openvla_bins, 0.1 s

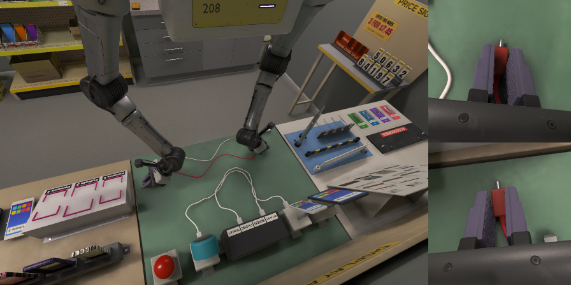R -271 166 798, -71 60 38, -38 -77 51, 14. L 247 18 959, 61 22 76, 37 77 -52, 14. Base. Camera 788, 8 -58 -81

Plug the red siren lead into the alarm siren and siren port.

129 125 123 128 127 126 1 128 125 122 128 129 129 1 128 128 128
